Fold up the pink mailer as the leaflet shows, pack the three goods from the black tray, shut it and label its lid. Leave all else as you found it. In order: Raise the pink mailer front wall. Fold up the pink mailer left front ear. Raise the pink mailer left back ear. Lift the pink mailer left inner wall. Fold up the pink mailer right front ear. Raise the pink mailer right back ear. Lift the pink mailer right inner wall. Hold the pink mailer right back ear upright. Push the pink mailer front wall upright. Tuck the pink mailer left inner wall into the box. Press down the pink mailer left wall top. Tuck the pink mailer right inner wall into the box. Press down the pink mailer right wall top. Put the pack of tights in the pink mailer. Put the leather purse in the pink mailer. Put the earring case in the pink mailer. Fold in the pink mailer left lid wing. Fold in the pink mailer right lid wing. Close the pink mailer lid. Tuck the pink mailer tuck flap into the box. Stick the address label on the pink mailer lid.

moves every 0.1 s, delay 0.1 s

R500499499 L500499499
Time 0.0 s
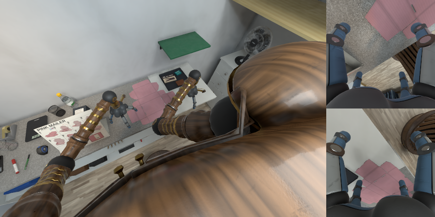C562 R557715387500600500414500450195t500390679i609500679m500609679r391500679e500665302 L420716343500600500586500551195t500610679i610500679m500390679r390500679e381653247

B498496499
B492487496
B484476493
B478465489
B473456486
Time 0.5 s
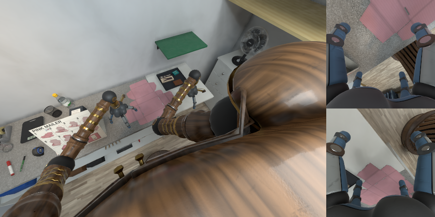C562 R559715386501600500414501449195t500390679i609500679m500609679r391500679e501665302 L422717343501600500586499551195t500610679i610500679m500390679r390500679e382653246

B469450485
B468449485
B469452485
B473458487
B478466489
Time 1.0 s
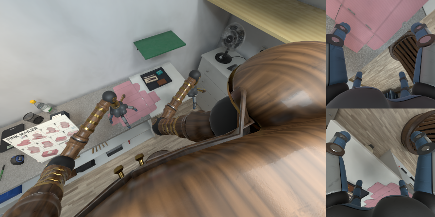C562 R556715387500600500414499450195t500390679i609500679m500609679r391500679e498665302 L419716343499600500586501551195t500610679i610500679m500390679r390500679e379653247

B485476492
B493488496
hold
R497499499
hold
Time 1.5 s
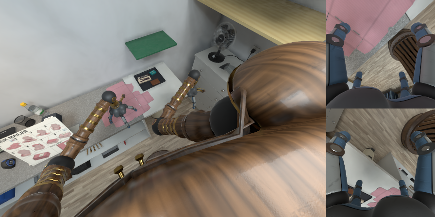C562 R556715387500600500414500449195t500390679i609500679m500609679r391500679e498664302 L418716344500600500586500551195t500610679i610500679m500390679r390500679e379653247

hold
hold
hold
hold
hold
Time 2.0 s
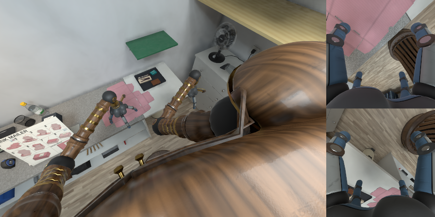C562 R557715387500600500414500450195t500390679i609500679m500609679r391500679e500665302 L420716343500600500586500551195t500610679i610500679m500390679r390500679e380653247

hold
hold
hold
hold
R501499499500501500500
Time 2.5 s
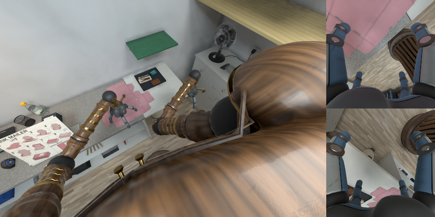C562 R557715387500600500414500450195t500390679i609500679m500609679r391500679e500665302 L420716343500600500586500551195t500610679i610500679m500390679r390500679e381653247

hold
R499499501501502501500e501500501
Re502501501
R499499501501503501500
R499499502501504501500e502500502
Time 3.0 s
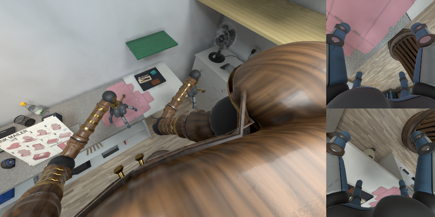C562 R557715387499600501412500452195t500390679i609500679m500609679r391500679e500665302 L420716343500600500586500551195t500610679i610500679m500390679r390500679e381653247

R499499502501504501500
R499499502501504502500e503501501
R498499503502504502500
R498499503502505502500e503502501
R497498504502506502500e504502501
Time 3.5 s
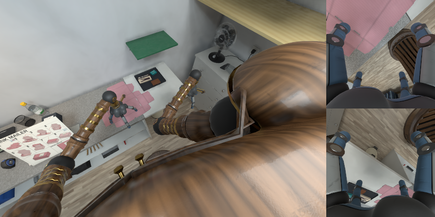C562 R556715390497600503409498459195t500390679i609500679m500609679r391500679e501665302 L420716343500600500586500551195t500610679i610500679m500390679r390500679e381653247

R498498504501506502500e504501502
R497499504501506503500e503500502
R497499504502507503500e503501501
R496498504502508503500e503502501
R496498505502508503500e504502502
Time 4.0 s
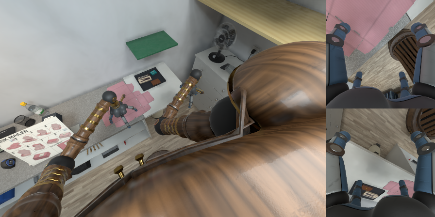C562 R554714393493600506404495472195t500390679i609500679m500609679r391500679e503666302 L420716343500600500586500551195t500610679i610500679m500390679r390500679e381653247

R496498505502508504500e505501502
R496498505501508504500e505501502
R496498505501509504500e505501502
R495497505501509505500e505502502
R494497505502509505500e505502501
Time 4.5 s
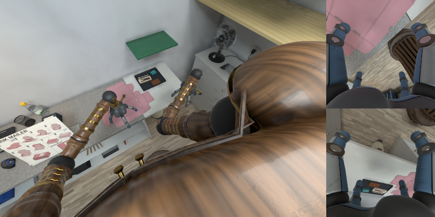C562 R551714396487599510401488488195t500390679i609500679m500609679r391500679e506667303 L420716343500600500586500551195t500610679i610500679m500390679r390500679e381653247

R495497505501510505500e505502501
R495497505501511506500e505502502
R494497505501511506500e505502502
R493497506500511506500e506502501
R493496506500511506500e507502502
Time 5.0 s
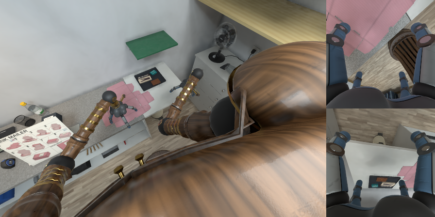C562 R547712400480597515403478508195t500390679i609500679m500609679r391500679e509668303 L420716343500600500586500551195t500610679i610500679m500390679r390500679e381653247

R493496505500511507500e506502501
R493496504499512508500e507502501
R492496504499512508500e507502501
R492496504499512508500e506502501
R492495503498512508500e507502501
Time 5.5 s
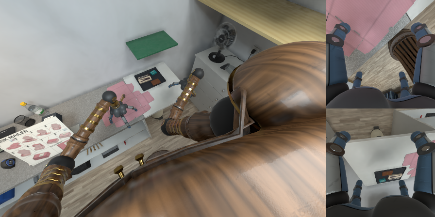C562 R542710404471594519411466530195t500390679i609500679m500609679r391500679e513670303 L420716343500600500586500551195t500610679i610500679m500390679r390500679e381653247

R492495503497512508500e508502501
R491495503497512509500e508502501
R491495502497513509500e507502500
R491494502496513509500e507502500
R491494501495512510500e508502501
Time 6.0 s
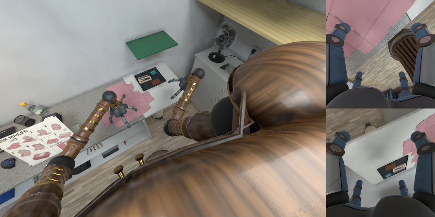C562 R537708406461590521427456553195t500390679i609500679m500609679r391500679e517671302 L420716343500600500586500551195t500610679i610500679m500390679r390500679e381653247

R490494500495512511500e508502501
R490494500494513511500e508502500
R490494499493513510500e508502500
R490494499493512510500e508502500
R490493498492512511500e508502500
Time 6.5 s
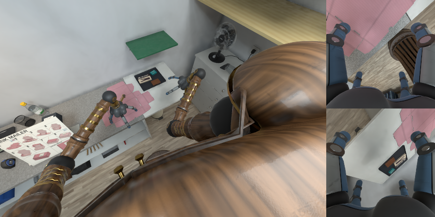C562 R531704407450584522452452574195t500390679i609500679m500609679r391500679e522673301 L420716343500600500586500551195t500610679i610500679m500390679r390500679e381653247

R490493497491512512500e508502500
R490492496491512511500e508502499
R490492496490511511500e509502499
R489491495489511512500e509502499
R490491494489511512500e509503499
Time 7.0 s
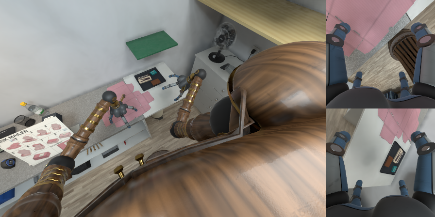C562 R525700406438576520481461590195t500390679i609500679m500609679r391500679e527675300 L420716344500600500586500551195t500610679i610500679m500390679r390500679e381653247

R489490494488510511500e510503499
R489489493487509511500e511502499
R488488493487509511500e511501498
R485488493488507510500e512502498
R484490493490504506500e511502499
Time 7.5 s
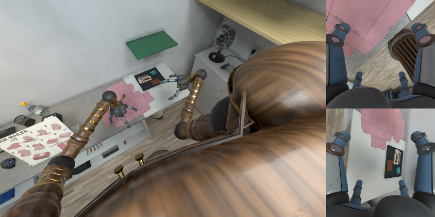C562 R517694402426566515506485599195t500390679i609500679m500609679r391500679e535677297 L420716344500600500586500551195t500610679i610500679m500390679r390500679e381653247

R483493496494501502500e508501502
R483495499498498499500e505499504
R484498501501496496500e503499505
R485499502503496494500e501499506
R485500503504496493500e500499506
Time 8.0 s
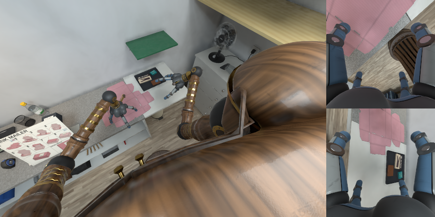C562 R509692402428568510503490599195t500390679i609500679m500609679r391500679e539677298 L420716344500600500586500551195t500610679i610500679m500390679r390500679e381653247

R485500503504495493500e501498507
R485500503504495492500e501498507
R486501503504496492500e501498506
R486501502504496492500e501499506
R487501501505495492500e502499506
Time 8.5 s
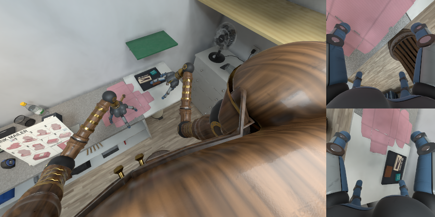C562 R500693404439579509492483598195t500390679i609500679m500609679r391500679e540676301 L420716343500600500586500551195t500610679i610500679m500390679r390500679e381653247

R487501501505495492500e502499505
R487502500504495492500e502498505
R488502499504495492500e502499505
R489502499505495492500e503499504
R488503499505495492500e503499504
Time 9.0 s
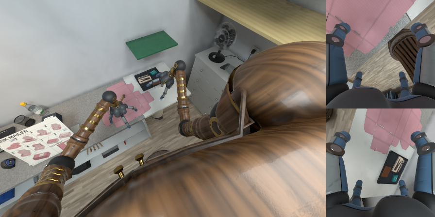C562 R494695405450586510480477595195t500390679i609500679m500609679r391500679e541676303 L420716343500600500586500551195t500610679i610500679m500390679r390500679e381653247

R489503498505495493500e503499504
R489504497505495493500e503500503
R489504497505495492500e503499503
R490504497505495492500e503499504
R491504496505495492500e504499503
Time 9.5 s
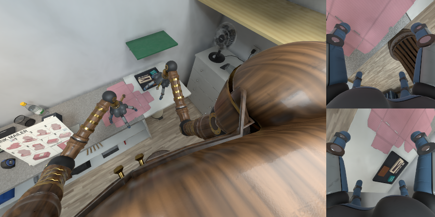C562 R488698405463592515465472590195t500390679i609500679m500609679r391500679e544676304 L420716343500600500586500551195t500610679i610500679m500390679r390500679e381653247

R491504495505495493500e504500503
R490504494505495493500e504500503
R490505494505495493500e504499503
R491505494505495493500e504499502
R492505493505494493500e504499502
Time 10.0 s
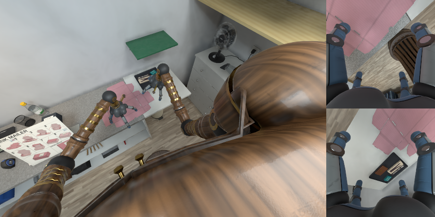C562 R483701403475595520453470583195t500390679i609500679m500609679r391500679e546676303 L420716343500600500586500551195t500610679i610500679m500390679r390500679e381653247

R492506492505494493500e505500502
R492506492505494493500e505500502
R492506491505495493500e505500502
R492506490505495493500e505499502
R492506490505494494500e505499501
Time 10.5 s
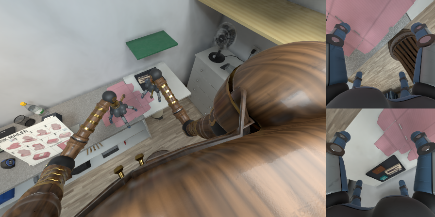C562 R479705399485595527441470575195t500390679i609500679m500609679r391500679e548676303 L420716343500600500586500551195t500610679i610500679m500390679r390500679e381653247

R492505490504493494500e505499502
R491504490504493494500e506499505
R490503491504491495500e508498509
R488500493504488495500e511495516
R487496495503485496500e514491525
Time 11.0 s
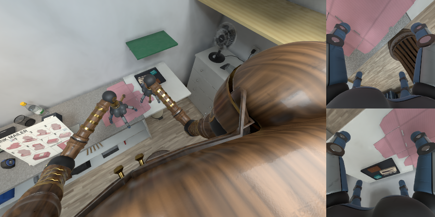C562 R473707395491594533425471560195t500390679i609500679m500609679r391500679e552675305 L420716344500600500586500551195t500610679i610500679m500390679r390500679e381653247

R488493498501483497500e515488531
R490491500499484497500e513487534
R492490501498485498500e512486534
R493489501498486498500e511485532
R494488500498486498500e510484531
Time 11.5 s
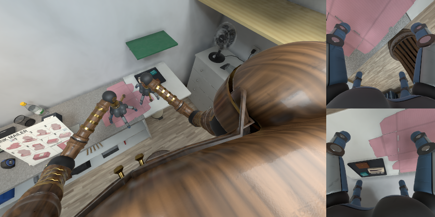C562 R467703395488594530410476537195t500390679i609500679m500609679r391500679e558670317 L420716343500600500586500551195t500610679i610500679m500390679r390500679e381653247

R494487500498487498500e509483530
R495488499498487499500e508483529
R496488499497488498500e507482528
R497488499497488498500e505482527
R497488498498488498500e505481526
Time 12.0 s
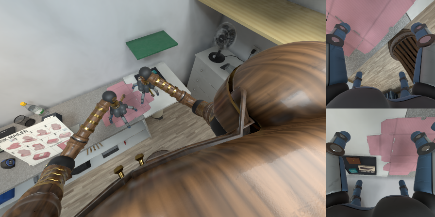C562 R464697395485596523403481515195t500390679i609500679m500609679r391500679e564662332 L420716343500600500586500551195t500610679i610500679m500390679r390500679e381653247

R499488498498489498500e505481525
R499488498497489498500e504481524
R499488497497489497500e503481523
R500488497498490497500e502480522
R500489497498491497500e502480521
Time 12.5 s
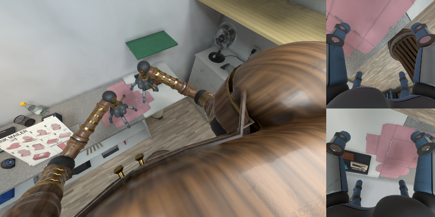C562 R463691394486598516401487494195t500390679i609500679m500609679r391500679e567652345 L420716343500600500586500551195t500610679i610500679m500390679r390500679e381653247

R501489497497491497500e502481520
R502488497497491498500e501481518
R502488496498491498500e501481517
R502489496498492497500e500481517
R502490496497492497500e499481517
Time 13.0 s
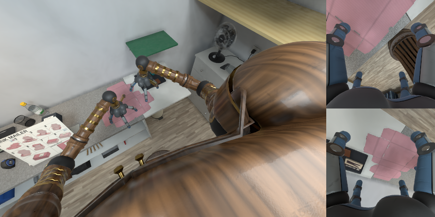C562 R464686392489599510403491478195t500390679i609500679m500609679r391500679e569642354 L420716343500600500586500551195t500610679i610500679m500390679r390500679e381653247

R502489496497492497500e499481515
R502489497498493498500e499482514
R502490497498493498500e499483513
R503490496498493497500e498483513
R503490496498494497500e497483512
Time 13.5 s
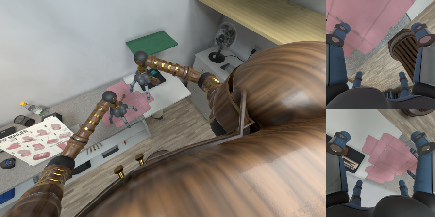C562 R466680391493600504407495463195t500390679i609500679m500609679r391500679e570630363 L420716343500600500586500551195t500610679i610500679m500390679r390500679e381653246

R502490496498495498500e498484511
R502491497498495498500e498485510
R503491497498495498500e498486509
R503491496498495498500e497486509
R502492496498496498500e497487508
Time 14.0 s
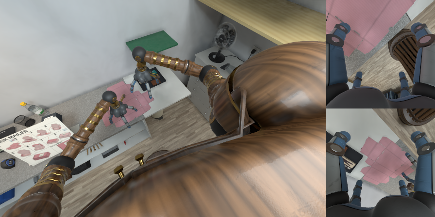C562 R467675389497600501411498455195t500390679i609500679m500609679r391500679e570624367 L420716343500600500586500551195t500610679i610500679m500390679r390500679e381653246

R502492497498496498500e496487508
R502492497498496498500e497488507
R502493497499496498500e497489506
R502494497499497499500e497490505
R502494497498498499500e498491505
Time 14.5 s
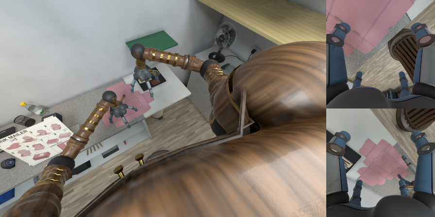C562 R468672388500600498414499448195t500390679i609500679m500609679r391500679e570617371 L420716343500600500586500551195t500610679i610500679m500390679r390500679e381653246

R502494497499498499500e497491505
R502494497499497499500e497493504
R502495497499498499500e496493504
R501496498499499499500
R501496498500499499500
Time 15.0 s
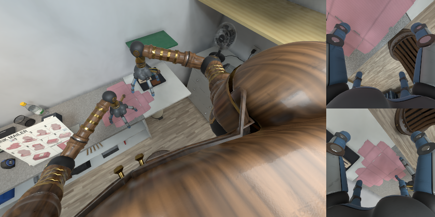C562 R469669387502600496416500445195t500390679i609500679m500609679r391500679e570613373 L420716343500600500586500551195t500610679i610500679m500390679r390500679e381653246

R501496498500498499500
hold
R500498498
hold
hold
hold
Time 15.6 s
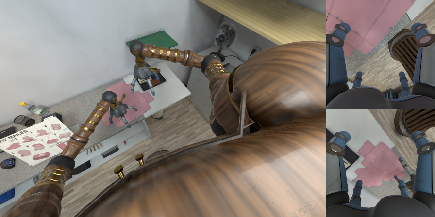C562 R470668387503600495418500443195t500390679i609500679m500609679r391500679e569611374 L420716343500600500586500551195t500610679i610500679m500390679r390500679e381653246

hold
R500499498
R501498497
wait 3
R487513510e487483509 L482487510500499500500
R475527522e472482512 L463475522499498499500
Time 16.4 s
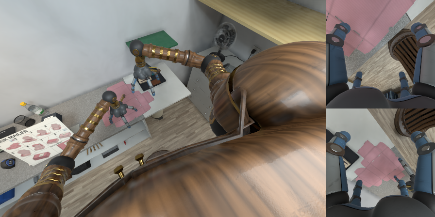C562 R469669387503600495418500443195t500390679i609500679m500609679r391500679e568609375 L419716344500600500586500551195t500610679i610500679m500390679r390500679e379651248

R469531529e465496507 L455471528
R468532528e463506502 L456472528499499499500
R470531527500500501500e462506500 L457471526499498499500
R472530526e458508498 L458472525499498499500
R472529526e456512494 L458479526499498499500
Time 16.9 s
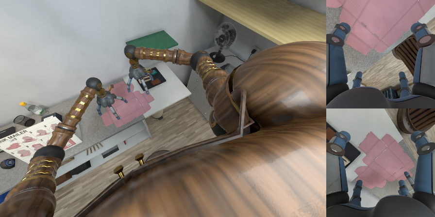C562 R455685401504600494418500443195t500390679i609500679m500609679r391500679e553609376 L398702357502600497585500553195t500610679i610500679m500390679r390500679e373640257

R472530526 L456490528499498500500
R471531527 L456508527500498500500
R472529526 L460521524500498500500
R483517515 L476517514
R495504504
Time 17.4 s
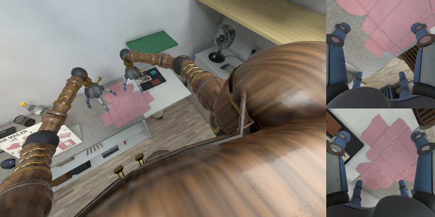C562 R439702417504600493418499443195t500390679i609500679m500609679r391500679e528612373 L375702372504600494583500556195t500610679i610500679m500390679r390500679e372628271

L502499497
hold
hold
hold
R499501500 L500501500
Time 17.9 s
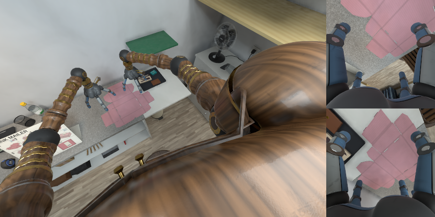C562 R438703418503600495418500443195t500390679i609500679m500609679r391500679e527613373 L372703374503600495582500557195t500610679i610500679m500390679r390500679e372628272

R499501500 L501501500e500495506
hold
R501498499
hold
hold
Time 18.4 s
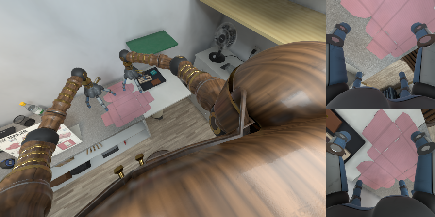C562 R438703418503600495418500443195t500390679i609500679m500609679r391500679e527613372 L373703374503600495582500557195t500610679i610500679m500390679r390500679e372627272

R501500498 L501500498
R501505499e491503499 L500505499e503504506
R501512499e491510499 L500512499e503511506
R501518499e491517498 L501518499e503516506
R501523499e491521497 L501523499e504518506
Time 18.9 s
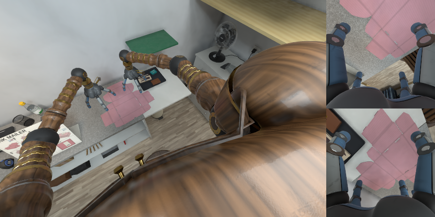C562 R438703419503600495418500443195t500390679i609500679m500609679r391500679e526612373 L373703374503600495582500557195t500610679i610500679m500390679r390500679e372627272

R501524499e491521497 L501524498e504519506
R501520498e491520498 L501521498e503519505
R501518498e492519498 L501518498e503518505
R501517499e492518499 L501517498e503516506
R501515499e492517499 L501516499e502516506
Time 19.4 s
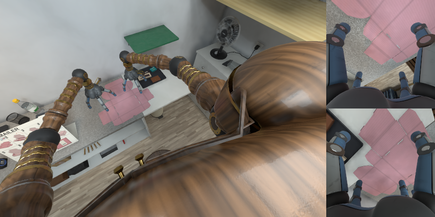C562 R438705418503600494418500443195t500390679i609500679m500609679r391500679e526613372 L373705373503600495582500557195t500610679i610500679m500390679r390500679e373628272

R501516499e492518499 L501517499e502517506
R501518499e492519499 L501518499e502517506
R501520499e492520498 L501519499e503518506
R501519498e492520498 L500519499e503518506
R501518498e492519498 L501518498e503517505
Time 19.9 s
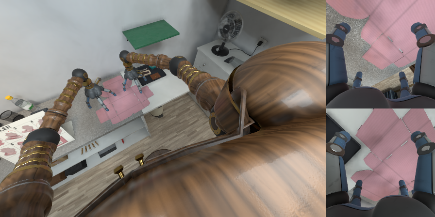C562 R438705419503600495418500443195t500390679i609500679m500609679r391500679e526613372 L373705374503600495582500557195t500610679i610500679m500390679r390500679e372627272

R501516499e492517499 L501516498e502516505
R501516499e492517499 L501516499e502516506
R501513499e493517500 L500514499e501515506
R501508498e494512500 L501508499e501511505
Re494505500
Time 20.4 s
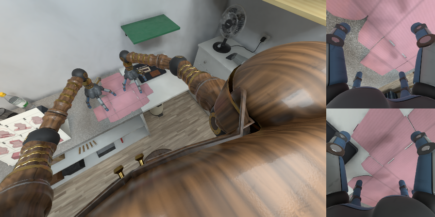C562 R438704419503600495418500443195t500390679i609500679m500609679r391500679e526612372 L373704374503600495582500557195t500610679i610500679m500390679r390500679e372627272

hold
hold
hold
L500500499
R501506499 L500506499
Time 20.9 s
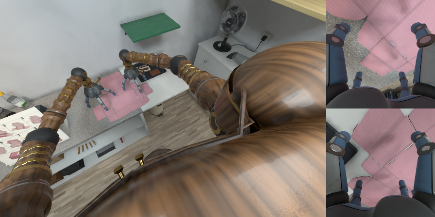C562 R438703419503600495418500443195t500390679i609500679m500609679r391500679e526612373 L373703374503600495582500557195t500610679i610500679m500390679r390500679e372627272

R501520499 L501520499
R501527498 L501528498
R501519498 L501521498
R502509497 L501509497
R503502495501500500500 L503502495
